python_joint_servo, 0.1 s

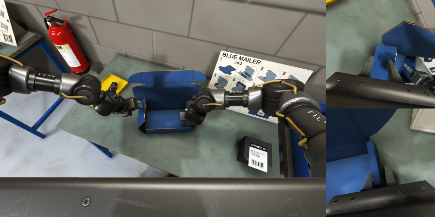R joints 63 21 -104 93 -54 -52 -32, 514 -137 25, 45 -2 -89, 5 -100 5, 23. L joints 80 34 -117 114 -29 -38 -23, 504 132 132, 44 -34 -83, 4 -92 40, 38. Torso joints 863. Base. Head 0 58. Camera 114 2 745, 53 0 -85, 0 -100 0
right.servo_j([1.092, 0.363, -1.824, 1.625, -0.937, -0.901, -0.558])
right.gripper.move(0.023)
left.servo_j([1.389, 0.599, -2.044, 1.992, -0.509, -0.668, -0.393])
left.gripper.move(0.038)
torso.move(0.863)
base.move(0.000, 0.000, 0.000)
head.move(0.001, 1.013)

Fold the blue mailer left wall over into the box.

right.servo_j([1.076, 0.369, -1.875, 1.611, -0.805, -0.953, -0.635])
left.servo_j([1.413, 0.373, -2.055, 1.945, -0.805, -0.818, -0.102])
left.gripper.move(0.071)
torso.move(0.862)
